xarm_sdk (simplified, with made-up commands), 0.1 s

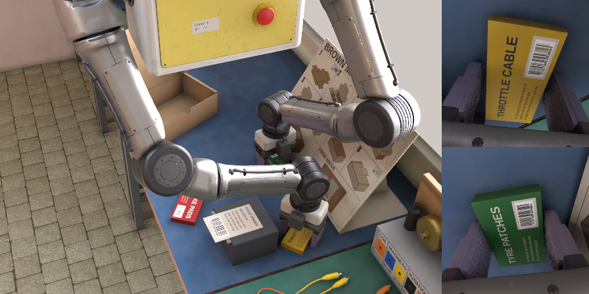R 74 -190 875, 0 0 -100, 14 -99 0, 57. L -173 -149 875, 0 0 -100, -78 -62 0, 67. Base. Camera -941 334 1916, 71 -26 -66, -35 -94 0
right.set_servo_cartesian([73.5, -189.7, 875.1, -179.7, 0.1, 8.2])
right.set_gripper_position(515)
left.set_servo_cartesian([-172.8, -148.7, 875.0, -179.9, 0.1, -51.4])
left.set_gripper_position(603)
base.move(0.0, 0.0, 0.0)

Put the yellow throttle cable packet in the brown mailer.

right.set_servo_cartesian([73.7, -189.4, 875.0, -179.7, 0.1, 8.3])
right.set_gripper_position(494)
left.set_servo_cartesian([-172.8, -148.9, 875.1, -179.9, 0.0, -51.4])
left.set_gripper_position(576)
